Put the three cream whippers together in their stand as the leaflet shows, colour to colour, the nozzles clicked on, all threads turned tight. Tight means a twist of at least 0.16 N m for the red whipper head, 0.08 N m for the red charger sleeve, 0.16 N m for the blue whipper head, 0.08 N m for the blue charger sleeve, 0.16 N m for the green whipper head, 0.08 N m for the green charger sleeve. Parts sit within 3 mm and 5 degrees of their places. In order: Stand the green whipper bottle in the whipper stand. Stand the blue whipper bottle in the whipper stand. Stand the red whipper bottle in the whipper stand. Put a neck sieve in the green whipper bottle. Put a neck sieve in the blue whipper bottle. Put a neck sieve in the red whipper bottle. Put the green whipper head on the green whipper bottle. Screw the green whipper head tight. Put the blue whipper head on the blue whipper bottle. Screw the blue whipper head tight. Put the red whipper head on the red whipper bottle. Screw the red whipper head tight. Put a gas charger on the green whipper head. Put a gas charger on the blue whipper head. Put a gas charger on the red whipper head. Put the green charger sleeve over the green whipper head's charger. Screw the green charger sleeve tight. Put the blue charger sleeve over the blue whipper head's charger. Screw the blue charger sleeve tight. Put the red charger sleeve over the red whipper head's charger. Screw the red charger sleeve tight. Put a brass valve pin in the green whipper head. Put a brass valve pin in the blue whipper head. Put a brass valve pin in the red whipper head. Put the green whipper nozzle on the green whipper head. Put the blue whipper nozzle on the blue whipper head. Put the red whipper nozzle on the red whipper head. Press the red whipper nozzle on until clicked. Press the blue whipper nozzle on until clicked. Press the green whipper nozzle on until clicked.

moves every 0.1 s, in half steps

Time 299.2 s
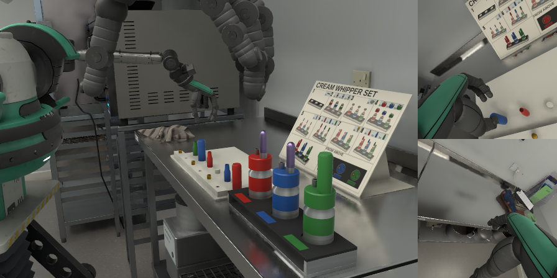C514 R492505326500600500599500486096t515488623i521606624m504606625r487607622l472604602e412511293 L492566581500600500415500447034t515478624i524428625m506428625r490460566l479461560e389507549

L477558565500476500500
L484570541502486501500
L494564519
L497544505
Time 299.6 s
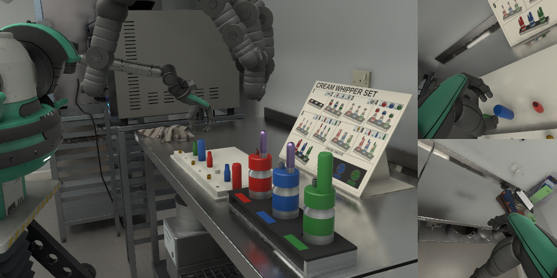C514 R492505326500600500599500486096t515488623i521606624m504606625r487607622l472604602e412511293 L489578588500600500420500440034t515478624i524428625m506428625r490460566l479461560e391508549

L501522498
hold
hold
hold
L498518499
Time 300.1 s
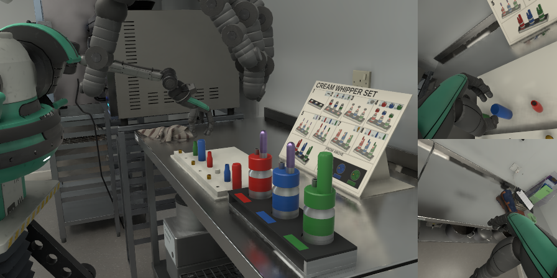C514 R492505326500600500599500486096t515488623i521606624m504606625r487607622l472604602e412511293 L489580588500600500420500440034t515478624i524428625m506428625r490460566l479461560e391508549

L498538499499498502500
L498548499
L502540501
L499524502
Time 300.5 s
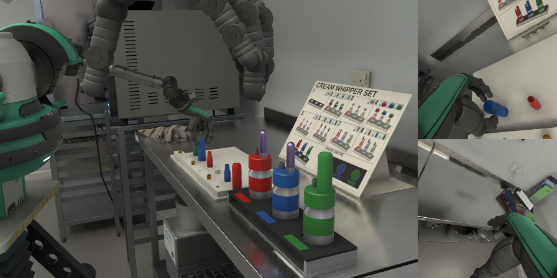C514 R492505326500600500599500486096t515488623i521606624m504606625r487607622l472604602e412511293 L489588588499600500420499439034t515478624i524428625m506428625r490460566l479461560e394509549

L500508500
hold
hold
Lt500496500i500505500m500505500
L500500500500502500500
